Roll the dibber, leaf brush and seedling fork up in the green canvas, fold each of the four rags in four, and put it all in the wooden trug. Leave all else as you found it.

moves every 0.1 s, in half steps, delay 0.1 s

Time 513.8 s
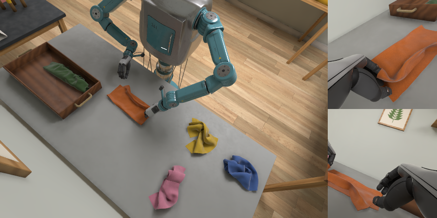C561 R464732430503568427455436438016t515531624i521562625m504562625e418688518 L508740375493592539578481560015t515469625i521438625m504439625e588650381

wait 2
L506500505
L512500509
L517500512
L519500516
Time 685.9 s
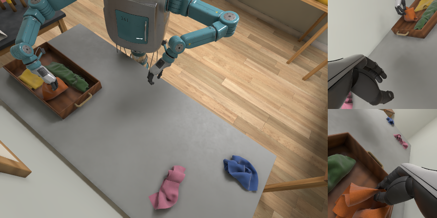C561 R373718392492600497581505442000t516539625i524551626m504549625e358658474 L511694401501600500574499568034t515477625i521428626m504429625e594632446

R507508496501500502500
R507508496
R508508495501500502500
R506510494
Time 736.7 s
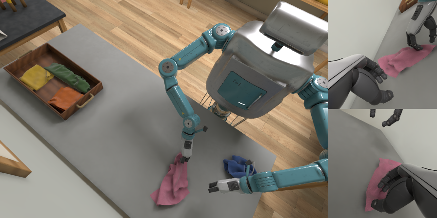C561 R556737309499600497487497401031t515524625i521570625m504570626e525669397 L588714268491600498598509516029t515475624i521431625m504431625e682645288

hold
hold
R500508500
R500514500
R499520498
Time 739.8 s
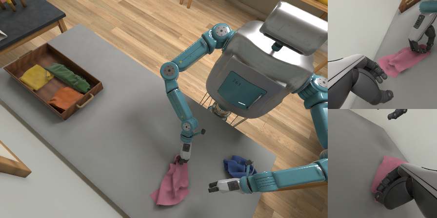C561 R556744308500600496488496401003t516541622i521558624m504561624e528672396 L588714268491600498598509516029t515475624i521431625m504431625e682645288

R501512504t500504499i500496499m500497500
Rt500506498i500495499m500496500
R501510504t500507498
Ri500494499
Ri500494498m500498499
Rt501508497i500493498m500498499
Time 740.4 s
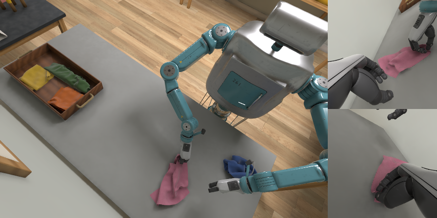C561 R556743308500600496487496401000t516543622i521557624m504556623e528672396 L588714268491600498598509516029t515475624i521431625m504431625e682645288

Rm500498499
hold
hold
Rm500499500
hold
hold
Rm500499500
Ri499493498
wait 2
R501506504
R501500504t501508497
R501494504501500502500
R501486504
R500484503501502502500m500499499
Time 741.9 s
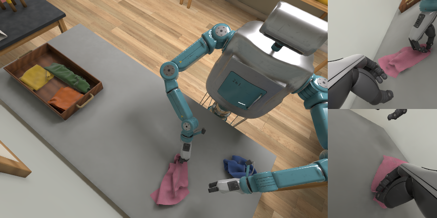C561 R557743309500600497487497401000t515543622i521556624m504555624e528672396 L588714268491600498598509516029t515475624i521431625m504431625e682645288

R501486502
hold
hold
hold
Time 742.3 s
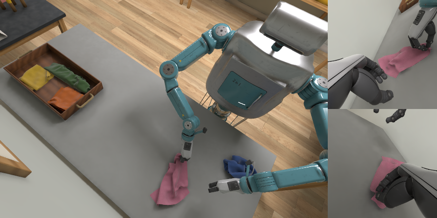C561 R557740309499600497487497401000t515543622i521556624m504555623e527671396 L588714268491600498598509516029t515475624i521431625m504431625e682645288

R495496511500496500500 L495502504t500501500i500499500
R495494524500494500500 L491502509
R493492532499494498500 L487504512
R491492536499492498500 L486504515500502497500
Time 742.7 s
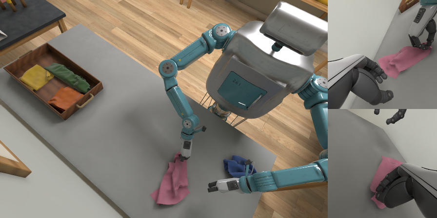C561 R556740311499600497489497401000t515543622i521556624m504555623e525670398 L587715269491600498598509516030t515476624i521431625m504431625e681645288

R489492540500490500500 L486504515
R489494543500490500500 L483504517
R488496545500490500500 L482504520500502500500
R488500548500488500500 L482506520500504497500
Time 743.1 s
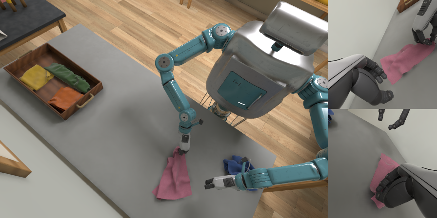C561 R554738319499600497495497400000t515543622i521556624m504555623e521669406 L584715272493600499599508515031t515476624i521430625m504431625e678645288

R486500549500488497500 L482506520
R484500549502488499500e481478541 L484506522
R484500546500488500500e482476540 L485506523500502500500
R484500543500488500500 L485506521
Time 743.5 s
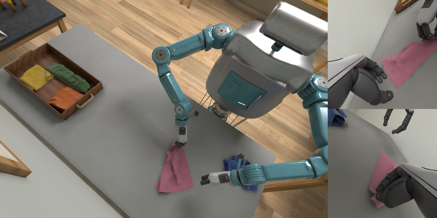C561 R551738329500600497503497400000t515543622i521556624m504555623e516666415 L580717276494600499599506514031t515476624i521430625m504431625e674645288

R485500541500488500500 L487506519502502499500
R485500538500490500500 L488506518
R486502532502492499500t502508497 L492504516499502498500
R489500525502492499500 L493504515
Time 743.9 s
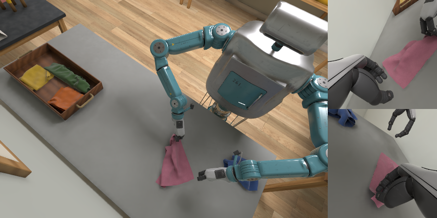C561 R548738338500600496512496401000t515543622i521556624m504555623e514662423 L577718280494600500599506512031t515476624i521430625m504431625e671646289

R493500515 L496502508500502500500
R497500507
hold
hold
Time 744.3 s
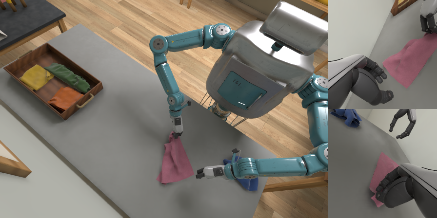C561 R546738342501600497515496401000t515543622i521556624m504555623e513660427 L576718282495600499599505511031t515476624i521430625m504431625e670646289

hold
L487514507500508500500
L475528513500518500500
L467538519499524498500
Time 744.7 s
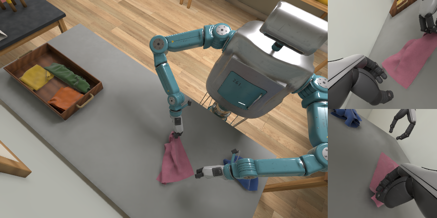C561 R546738342501600497515497401000t515543622i521556624m504555623e513660426 L575720283495600500600505507031t515476624i521430625m504431625e669647289

L464542521499528498500
L464544519500532497500
L466546517500534497500
L473544514499536498500
